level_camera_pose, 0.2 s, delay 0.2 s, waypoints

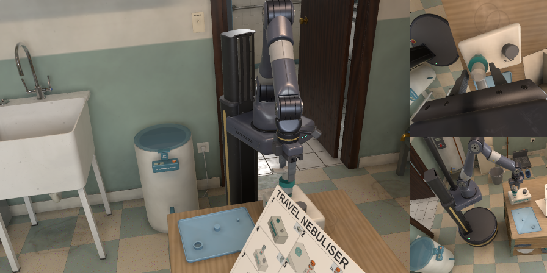R 210 671 996, 0 100 0, 24 0 -97, 50. Base. Camera 834, -3 47 88, 100 7 0
R553668499500600500524500403050 B500500500

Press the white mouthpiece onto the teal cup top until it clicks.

R552663499499600500525500403050
